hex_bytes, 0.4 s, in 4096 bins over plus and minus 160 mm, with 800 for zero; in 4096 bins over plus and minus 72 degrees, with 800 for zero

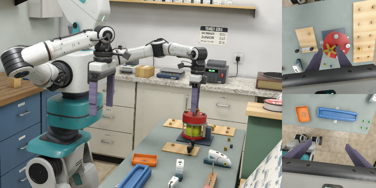R -119 383 1358, 0 100 0, -33 0 -94, 128. L 280 489 1806, 0 100 0, 30 0 95, 50. Base. Camera 654, 1 23 97, 100 -5 0

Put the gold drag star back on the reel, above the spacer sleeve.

80080080080080080000081F812802801805D74A74800800800
